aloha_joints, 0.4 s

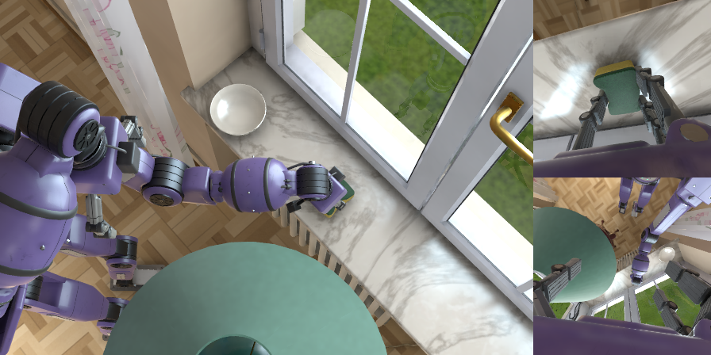R joints 164 56 -98 77 -32 115 -119, 335 -47 1601, 0 0 -100, 0 100 0, 128. L joints 56 -3 20 62 -23 -90 43, 684 178 893, 22 19 -96, -70 71 -2, 51. Torso joints 538. Camera 606 -339 2527, -5 32 -94, 100 5 -4
[0.971, -0.055, 0.355, 1.086, -0.393, -1.573, 0.746, 0.40, 2.857, 0.977, -1.715, 1.341, -0.556, 2.010, -2.076, 1.00, 0.538]

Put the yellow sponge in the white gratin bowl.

[0.840, -0.059, 0.358, 1.312, -0.373, -1.650, 0.653, 0.38, 2.858, 0.976, -1.715, 1.339, -0.556, 2.011, -2.076, 1.00, 0.537]
